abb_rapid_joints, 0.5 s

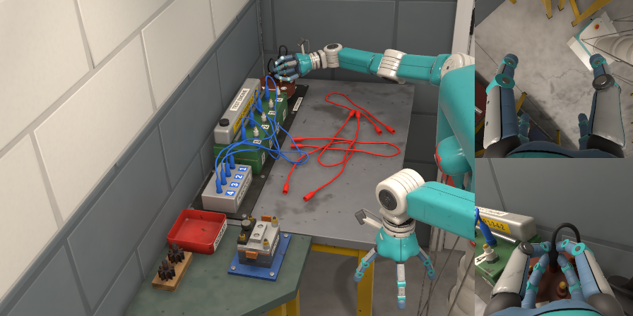R joints 32 64 3 24 138 -59 41, 549 -732 933, 97 19 -13, 5 -71 -70, 14, tips 0 -13 123, 12 0 123, 0 15 122, -16 0 123. L joints 120 97 -110 132 -71 78 -39, 325 349 984, 0 -1 -100, -1 -100 1, 126, tips 0 73 123, 73 0 123, 0 -73 123, -73 0 123. Torso joints 388. Base. Camera 528 1243 1881, 8 -83 -55, -100 -4 -9
T_ROB_R: MoveAbsJ [31.5,64.0,2.7,24.0,138.4,-59.0,41.1], vmax, fine, tool0;
T_ROB_R: g_MoveTo 13.9;
T_ROB_R: Set_thumb [0.0,-12.8,122.7];
T_ROB_R: Set_index [11.9,0.0,122.8];
T_ROB_R: Set_middle [0.0,14.5,122.4];
T_ROB_R: Set_ring [-16.3,0.0,122.5];
T_ROB_L: MoveAbsJ [119.7,96.8,-110.5,132.4,-71.3,77.8,-38.7], vmax, fine, tool0;
T_ROB_L: g_MoveTo 126.1;
T_ROB_L: Set_thumb [0.0,72.7,123.1];
T_ROB_L: Set_index [72.8,0.0,123.1];
T_ROB_L: Set_middle [0.0,-72.8,123.1];
T_ROB_L: Set_ring [-72.8,0.0,123.1];
Set_torso [387.6];
Set_base [0.0,0.0,0.0];

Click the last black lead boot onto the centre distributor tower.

T_ROB_R: MoveAbsJ [27.1,66.0,2.6,32.6,137.1,-54.8,47.8], vmax, fine, tool0;
T_ROB_R: g_MoveTo 0.0;
T_ROB_R: Set_thumb [0.0,8.4,109.3];
T_ROB_R: Set_index [-18.2,0.0,100.6];
T_ROB_R: Set_middle [0.0,-15.2,101.7];
T_ROB_R: Set_ring [14.5,0.0,101.6];
T_ROB_L: MoveAbsJ [119.8,96.8,-110.4,132.3,-71.1,78.0,-38.7], vmax, fine, tool0;
Set_base [0.1,0.0,0.0];
